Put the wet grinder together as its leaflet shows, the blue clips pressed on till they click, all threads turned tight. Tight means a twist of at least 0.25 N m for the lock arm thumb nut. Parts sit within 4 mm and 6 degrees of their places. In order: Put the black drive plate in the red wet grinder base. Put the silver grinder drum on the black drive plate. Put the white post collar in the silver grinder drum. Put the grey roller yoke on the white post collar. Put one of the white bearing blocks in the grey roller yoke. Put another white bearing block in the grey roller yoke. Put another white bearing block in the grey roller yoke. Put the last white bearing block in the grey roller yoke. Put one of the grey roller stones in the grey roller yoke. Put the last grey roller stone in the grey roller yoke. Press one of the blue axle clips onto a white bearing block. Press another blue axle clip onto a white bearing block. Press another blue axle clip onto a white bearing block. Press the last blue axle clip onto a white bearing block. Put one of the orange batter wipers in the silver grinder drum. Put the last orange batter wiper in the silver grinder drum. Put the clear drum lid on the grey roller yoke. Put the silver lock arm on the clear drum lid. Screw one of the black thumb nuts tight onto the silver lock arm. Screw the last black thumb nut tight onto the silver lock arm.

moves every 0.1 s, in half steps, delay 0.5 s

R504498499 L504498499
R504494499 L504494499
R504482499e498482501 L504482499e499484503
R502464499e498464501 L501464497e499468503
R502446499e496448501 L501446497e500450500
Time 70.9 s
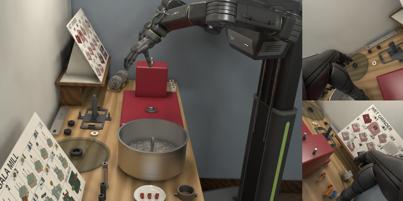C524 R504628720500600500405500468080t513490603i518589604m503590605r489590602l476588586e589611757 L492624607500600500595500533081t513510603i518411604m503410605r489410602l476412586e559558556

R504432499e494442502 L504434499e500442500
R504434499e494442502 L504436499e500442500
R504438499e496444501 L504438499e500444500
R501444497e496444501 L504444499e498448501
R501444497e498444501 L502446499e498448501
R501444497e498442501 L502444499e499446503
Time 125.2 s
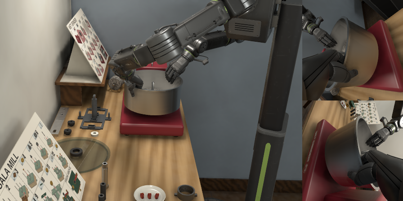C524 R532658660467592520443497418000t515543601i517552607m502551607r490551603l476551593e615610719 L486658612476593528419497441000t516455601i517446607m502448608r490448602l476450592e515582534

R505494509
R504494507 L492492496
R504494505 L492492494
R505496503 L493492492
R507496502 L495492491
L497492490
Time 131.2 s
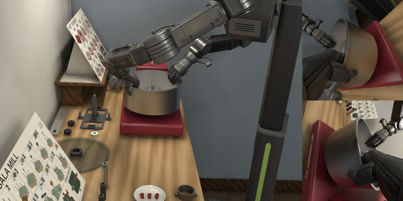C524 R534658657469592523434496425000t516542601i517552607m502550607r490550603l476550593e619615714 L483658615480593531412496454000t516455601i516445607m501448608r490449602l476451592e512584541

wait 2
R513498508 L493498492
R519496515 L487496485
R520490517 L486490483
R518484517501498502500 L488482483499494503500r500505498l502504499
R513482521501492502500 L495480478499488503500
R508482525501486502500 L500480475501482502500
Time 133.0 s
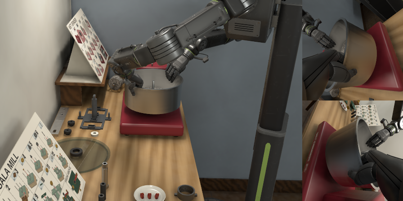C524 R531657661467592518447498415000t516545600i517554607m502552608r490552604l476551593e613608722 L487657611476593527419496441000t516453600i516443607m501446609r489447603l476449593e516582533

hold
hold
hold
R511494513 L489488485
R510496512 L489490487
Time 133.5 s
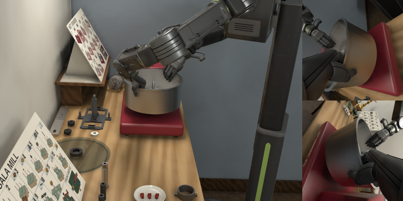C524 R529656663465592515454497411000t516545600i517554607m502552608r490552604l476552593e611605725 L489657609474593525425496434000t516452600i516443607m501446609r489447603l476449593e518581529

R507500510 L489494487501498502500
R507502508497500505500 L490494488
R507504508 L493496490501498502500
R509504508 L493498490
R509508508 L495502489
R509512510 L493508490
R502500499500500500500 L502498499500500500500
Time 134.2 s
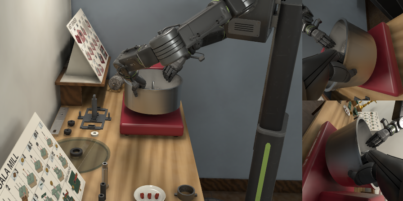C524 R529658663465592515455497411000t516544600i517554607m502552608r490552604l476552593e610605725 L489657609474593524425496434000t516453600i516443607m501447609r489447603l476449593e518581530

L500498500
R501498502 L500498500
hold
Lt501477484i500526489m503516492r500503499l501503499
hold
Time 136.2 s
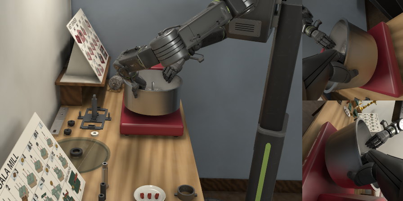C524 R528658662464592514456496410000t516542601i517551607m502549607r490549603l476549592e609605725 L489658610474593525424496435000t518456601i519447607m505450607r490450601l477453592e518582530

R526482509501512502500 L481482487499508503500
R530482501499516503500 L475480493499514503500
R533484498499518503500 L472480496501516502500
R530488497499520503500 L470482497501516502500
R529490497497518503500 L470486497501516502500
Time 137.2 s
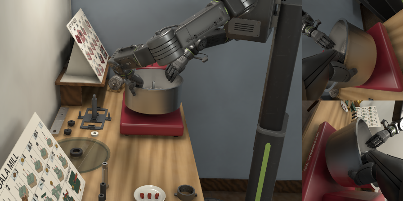C524 R532656661467592519445498416000t516545600i517554607m502552608r490552604l476552593e614609721 L486656612477593527416496445000t518452600i518442608m501446609r489447602l476449593e515583535

R529490491497518505500 L471486501501516502500
R528492489497518503500 L470486503501518502500
R528492489497520503500 L470486505500518500500
R530492489497520505500 L472486505502516499500
R528490489499518504500 L472486505502514499500
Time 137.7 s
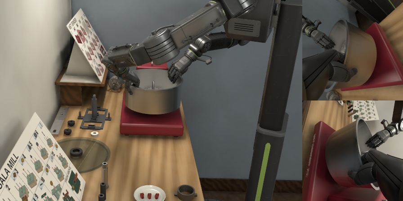C524 R535656658470592523435498424000t516545600i517554607m502552608r490552604l476552593e619614715 L483657615481593530410496456000t518452600i518442608m501446609r489447602l476449593e512585541

R528490489499516504500 L474484504503514501500
R527490487499518504500 L473484506503516501500e480490544
R529490485497520505500t501518488m502484492 L473486508501518502500e478486549
R527490485497518505500 L473484506501516502500e479484546
R524490490497514505500 L476484503500512500500e483486539
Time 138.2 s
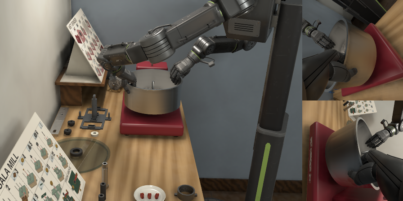C524 R537657654473592527425497434000t516545600i517554607m502552608r490552604l476552593e623618707 L480657619486594532405496468000t518452600i518442608m501446609r489447602l476449593e510586549

R522490495 Le487488525
R521490500499504504500
L484484490503500501500
hold
hold
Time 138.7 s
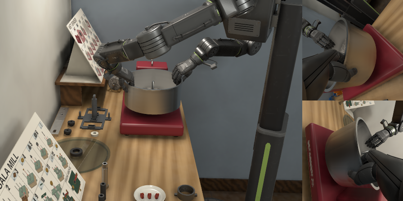C524 R539657650477593530417497444000t516545600i517554607m503552608r490552604l476552593e625621699 L478657622490594534402496481000t518452600i518442608m501446609r489447602l476449593e507585556

hold
R518494503
R515496502497500505500 L486486490501498502500
R513500500498500507500 L489488491
R511502501496500508500 L491488492501498502500
R511502501 L494490494501498502500
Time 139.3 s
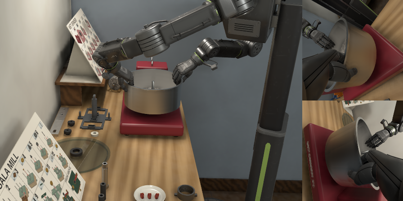C524 R539656650477592531417498445000t516545600i517554607m503552608r490552604l476552593e626622698 L478657623490593534402496482000t518452600i518442608m501446609r489447602l476449593e506584557

R511502503 L494494494
R511506503 L494498494
R511510503 L492504494
R511514503 L492508494
R503498501500500500500 L503498501500500500500
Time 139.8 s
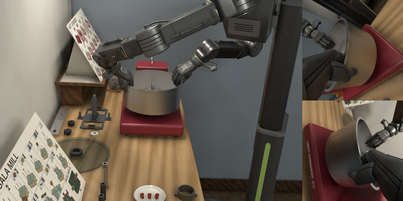C524 R539658650476592530417496444000t516544600i517553607m503551608r490551604l476551593e626622698 L478657622489593534402495482000t518452600i518443608m501447609r489447602l476450593e506584557

hold
hold
Rt501521486
hold
R505500503
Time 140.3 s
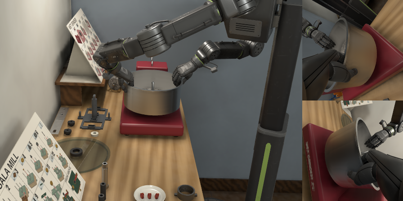C524 R539658649474592529417494444000t516543600i517552607m503550607r490551603l476551593e626622698 L478657622489593534402495482000t518453600i518444608m501448608r489449602l476451592e506585558

R507498502 L497494499i498526489m503515493
R509496503 L495492497
R512494505 L492490496t499477484
R510494505 L492490496
hold
R504498499500500500500 L504498501500500500500t499479485i498528488m499517491
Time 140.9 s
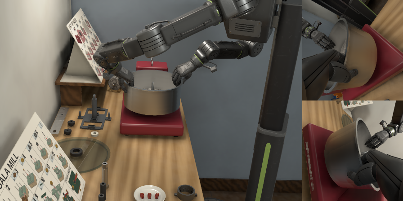C524 R538658649474592529417495444000t516542601i517551607m504549607r490550603l476549592e626622698 L478657623489593534402495482000t518455601i518446607m502449608r489450601l476452592e506585558

hold
hold
Lt499477485i498526489m502515493
hold
hold
R514498506 L492496494
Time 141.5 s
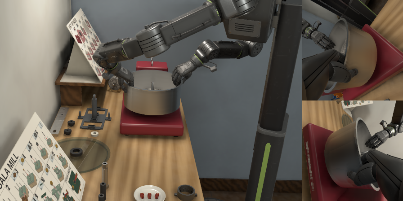C524 R538658649475592529418495444000t516542601i517551607m504549607r490550603l476549592e625622698 L478657623489593534402495483000t518454601i518445607m503449608r489450601l477452592e506585558

R524498509 L484494490e494492508
R525490513501500502500 L482488489501498502500e492484502
R523484514500498500500 L486482488499494503500m500517491l501503499e492480494
R519482519501492502500 L492480480499488503500e497482478
R514484523499486503500 L496478474501482502500e500484466
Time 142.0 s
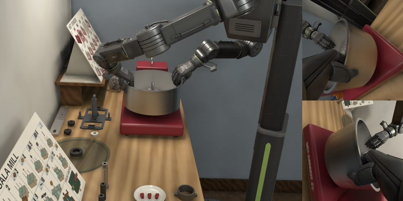C524 R538658649475592529418495443000t516542601i517551607m504549607r490549603l476549592e625622698 L478657623490594534402496483000t519455601i519446607m504450608r489450601l477453592e506585558

R510484526499482504500 L499478469501480502500
R510486526499480504500 L499480469500480500500
R510488526499482504500 L499482471502482499500
R508490525497484505500 L497484471502482499500
R506492527497482503500 L499486469503480501500
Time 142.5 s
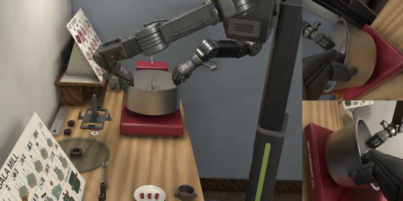C524 R539657651475592529420497440000t517544600i517553607m504551608r490552604l476551593e625621702 L478657622488594533402495479000t518452600i518442608m501447608r489447602l476450592e506583555

R505492528499480503500 L501486468500478500500
R505490528499480504500 L502486468500478500500
R506490525499484504500 L501486470502482499500
R504490526497482505500 L501486470502482499500
R502490527497482503500 L503488470503480501500
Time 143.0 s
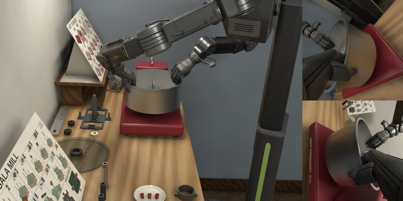C524 R537657655472592525427496432000t517544600i517553607m504551608r490552604l476551593e622617710 L481656618485594532405495468000t518452600i518442608m500447608r489448602l476450592e508581547

R501492529497480503500 L505486469503478501500
R501490529499482504500 L505486469502478499500
R502490527499482504500 L506486471502480499500
R502490527499484504500 L504486472502482499500
R498492528497482503500 L507488470503480501500
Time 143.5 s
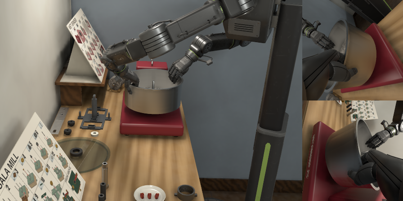C524 R535657658469592521437497422000t517544600i517553607m504552608r490552604l476551593e618612717 L483656615481594529410495456000t518452600i518442608m500447608r489447602l476450592e510580540

R496490528497480503500 L509488470503478501500
R496490528497482503500 L509488470502480499500
R498490528499484503500 L508488472502482499500
R498490526499484503500 L508488472500482500500
R494490529499482503500 L511488474500480500500
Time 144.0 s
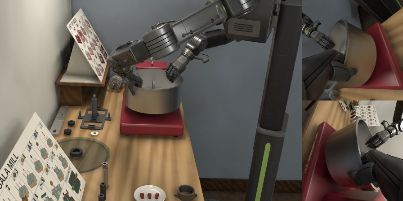C524 R531657662466592517449497414000t517544600i517554607m504552608r490552604l476551593e614608723 L487656611476594526417495444000t518452600i518442608m500447608r489447602l476450592e513579534

R494490529497480503500 L513488473503478501500
R493490530497480503500 L513488473503480501500
R494490527497482505500 L513488473503480501500
R496490526499484503500 L511488476502482499500
R494490527499484503500 L515488474502480499500
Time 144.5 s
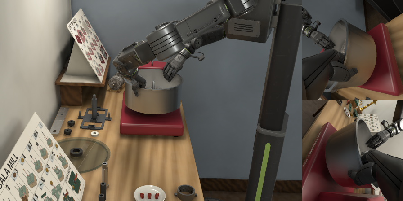C524 R528657664465593513459497409000t517544600i517554607m504552608r490552604l476551593e608603727 L490656609474594523425495435000t518452600i518442608m500447608r489447602l476450592e516577529

R492488528499482503500 L517488474502480499500
R491488526497482503500 L515488474503482501500
R493488525497486503500 L512488477503486501500
L506488479503490501500
hold
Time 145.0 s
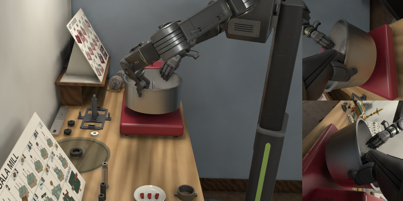C524 R525657666463593508471497404000t517545600i517554607m504552608r490552604l476551593e603599730 L494656607471594519434495425000t518452600i518442608m500446608r489447602l476450593e519576525

L497490484
hold
hold
hold
R503490518 L495492485
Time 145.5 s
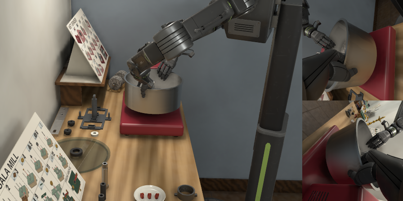C524 R522657668462592504481497402000t517545600i517554607m504552608r490552604l476551593e599596731 L497656605468593517442495419000t518452600i518442608m500446608r489447602l476449593e521575522

R501494516 L494496487
R500498515 L495500489
R498502513 L493502492
R495506512 L493504492
R496506514 L493504492
R503500501500500500500 L503498501500500500500
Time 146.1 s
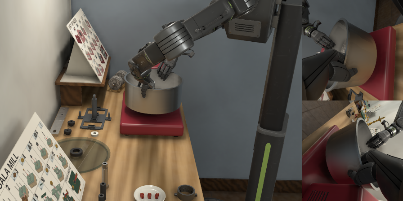C524 R522657668462592505480497402000t517545600i517554607m504552608r490552604l476551593e599596731 L497656605468593517442495419000t518452600i518442608m500446608r489447602l476449593e521575522

L501498502
hold
Lm504516493r501503499l501503499
hold
hold
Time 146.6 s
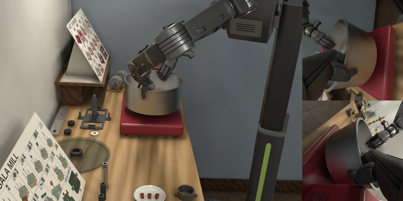C524 R522658667461592506480498402000t517544600i517552607m504551607r490550603l477550592e598597730 L497657606468593517442495419000t518453601i518444608m500448608r489449602l476451592e520576523

R502496506 L499498496
R502494508 L498494492
R504490511 L497492490
R502490512 L495492489t498477484i497526489m499517492l500502500
R500490513 L495492489
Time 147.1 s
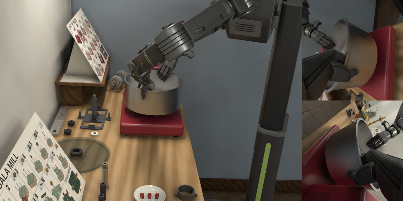C524 R522658667462592505481497402000t517543600i517551607m504550607r490549603l477549592e598597730 L497657606469593517441495419000t519454601i519445607m505449608r490449602l477452592e520576523

R504498499500500500500 L504498501500500500500t498479485i497528488l500503499
hold
hold
Lt499477484i498526489m500516492
hold
hold
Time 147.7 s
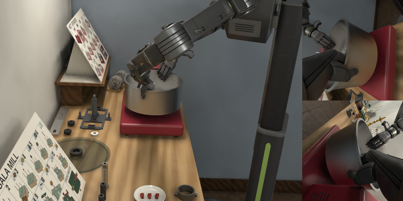C524 R522658667462592505481497402000t517543600i517552607m504550607r490550603l477549592e599597730 L497657606469593517441495419000t519453601i519444608m504448608r490449602l477451592e520576523

R507498515 L496498487
R512496524 L493496477
R512490524 L488490476
R515482521500506500500 L487484479499502503500t498479486i499528489m499518492
R519482515500512500500 L481482485498508501500
R526482509501518502500 L476480489498514501500
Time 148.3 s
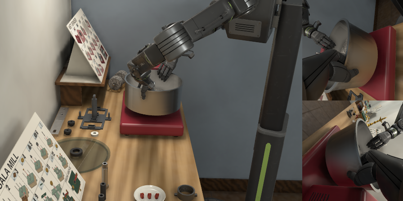C524 R522658667462592504482497402000t517542601i517551607m504549607r490549603l477548592e598597730 L497657606469593518440496420000t519455601i518446607m505449608r490450601l477452592e520576523

R531484505499518503500 L472482490500516500500
R531486505499518503500t500518488 L472484490503516501500
R528488504497518503500 L472486492503516501500
R528490504497518503500 L472488492503516501500
R530490501497518503500 L470488493500516500500
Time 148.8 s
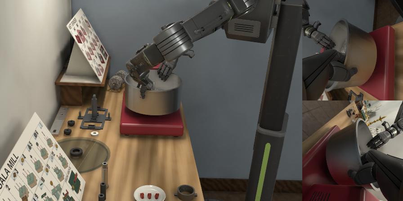C524 R523657667463593507477498403000t517545599i517554607m504552608r490552604l476551593e601597731 L495656606470594518437495422000t519451600i516442608m505445609r490446602l476449592e520576524

R532490501499520503500 L469488495502518499500
R532490501499518503500 L472488496503516501500
R530492501499516504500 L474488496503516501500
R531492499497518505500 L474488496503516501500
R530492497497520505500 L470486497501518502500
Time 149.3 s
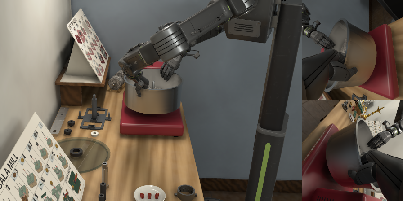C524 R527656665464593511466498406000t517545600i517554607m504552608r490552604l476551593e605601729 L491656608472594522429495430000t519451600i516442608m505445609r489446602l476449592e517578527

R530490497497520503500 L470486499502518499500
R529490497497518503500 L470486499502516499500
R529490497499516503500 L472486498502516499500
R530492495499518504500 L472486498503516501500
R531492492499518504500 L471486501501516502500
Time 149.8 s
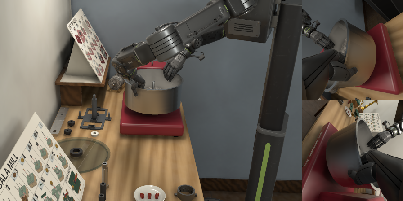C524 R530656663466593516454499411000t517545600i517554607m504552608r490552604l476551593e610606725 L488656610475594525420495440000t519451600i516442608m505445609r489446602l476449592e515580532

R531492490497520505500 L469486501501518502500
R529490491497518505500 L471486501500516500500
R527490494497518505500 L473486500502516499500
R529490491499518504500 L471486503502516499500e482496535
R530490489499520504500 L470486505503518501500
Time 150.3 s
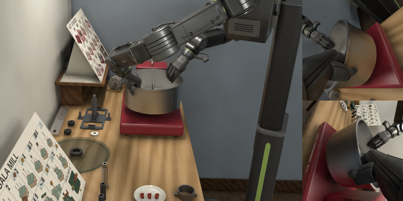C524 R533656660469593521443499418000t517545600i517554607m504552608r490552604l476551593e615610720 L484656613479594528413495451000t519451600i516442608m505445609r489446602l476449592e512581538

R529490487499518503500 L470484505503518501500
R528490489497518505500 L472484505500516500500
R527490487499516504500 L472484505500514500500
R527492487499518504500 L473484506500516500500
R527490485499518504500 L473484508503518501500
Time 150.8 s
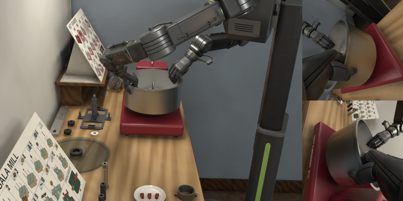C524 R536656656471593524433499426000t517545600i517554607m504552608r490552604l476551593e618615714 L481656616483594531407495462000t519451600i516442608m505445609r489446602l476449592e509582545

R528490483497520505500 L473484508503518501500
R527490485497518505500 L475484508502516499500
R527490485499516504500 L475484508500514500500e486490548
R526490483499518504500 L476484510500516500500e485486553
R526490481499518504500 L474484512501518502500e484484557
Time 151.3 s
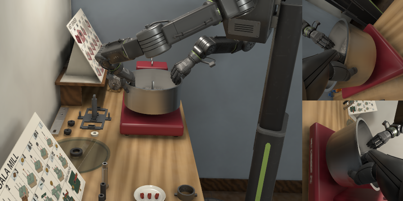C524 R538656652475593528423499437000t517545600i517554607m504552608r490552604l476551593e621620706 L479656620487594533403495476000t519451600i516442608m505445609r489446602l476449592e506583553

R526490481499518504500 L476484510500516500500e486486557
R524490484499514504500 L477482507500512500500e490486547
hold
hold
hold
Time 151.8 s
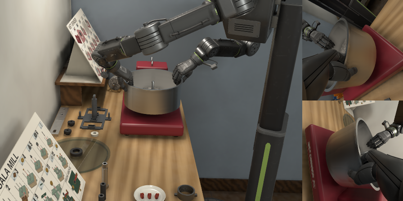C524 R540656648479593531415499447000t517545600i517554607m504552608r490552604l476551593e624623698 L477656624492594534401495489000t519451600i516442608m505445609r489446602l476449592e504582562

hold
hold
R517494501 L487486493
R515498500498500507500 L492488494501498502500
R513502500 L494488494
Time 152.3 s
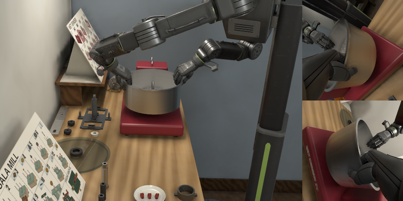C524 R540656646481593533412499453000t517545600i517554607m504552608r490552604l476551593e624624693 L476656626494594534400495495000t519451600i516442608m505445609r489446602l476449592e503581566

R512502498 L498490494501500502500e497490503
R512502498e505494511 L498492494e496490508
R513506500 L496496495e496490514
R511508501499500504500 L494502495
R511512501 L492508496
R502498499500500500500 L502498499500500500500
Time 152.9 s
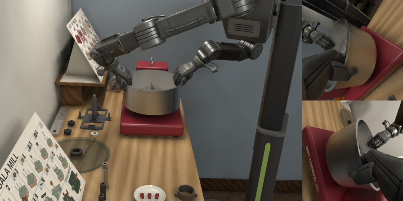C524 R540658646480593532412498453000t517545600i517553607m504551608r490551603l476551593e625624693 L476657626493594534400494495000t519452600i516443608m505446609r490447602l476450592e503581566

R503498501
hold
hold
hold
Rt501521486i500476489
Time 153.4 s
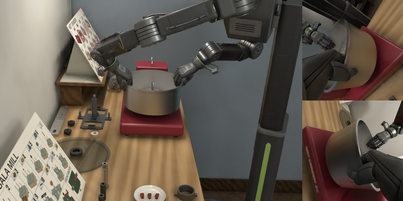C524 R540658646479592532412496452000t517544600i516553607m504551607r490550603l476550592e624624694 L476657626493594535400494496000t519453601i516445607m505448609r490448602l476451592e503580568

hold
R509496501 L497494499t499478484i500526489m499516492
R511494503 L495490497
R513492502 L492488496
R511494503
R504498501500500500500 L504496501500500500500
Lt498480486i498528488m502517491
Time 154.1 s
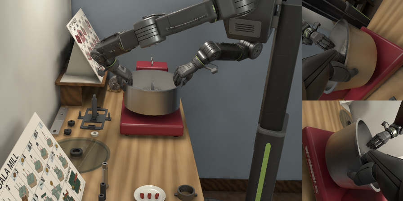C524 R540658646479593531412497452000t517543600i516551607m504549607r490549603l476549592e624624694 L477657626494594534400495496000t519454601i516446607m505449608r490450602l477452592e503580567

hold
Lt498478485i498526489m501516492
hold
hold
R512490505501500502500 L496488495501498502500
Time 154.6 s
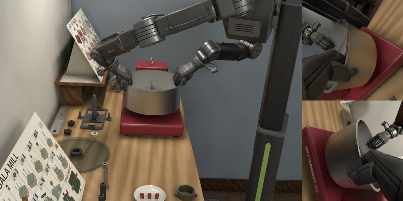C524 R540658646480593531413497452000t517543600i516552607m504550607r490550603l476549592e624624694 L477657626494594534400495496000t519454601i518445607m502449608r490449602l477452592e503580567

R516484510501498502500 L491482492501496502500
R514482517501492502500 L493480485501488502500
R512482524501486502500 L498480480501482502500
R510482524501482502500 L502478474501478502500
R508484525499482503500 L502480474501480502500
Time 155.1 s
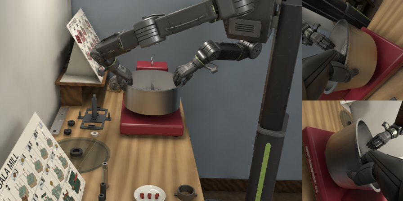C524 R540658646479593531413497451000t517543600i516551607m504549607r490549603l476549592e624624695 L477657626494594534400495497000t520454601i518446607m502450608r490450601l477453592e503580568

R507486523499484503500 L502482474500480500500
R505488522499484503500 L500484475500482500500
R503490524501482502500 L502486474500480500500
R501490525501480502500 L504486472501478502500
R503490524499482503500 L504486474501478502500
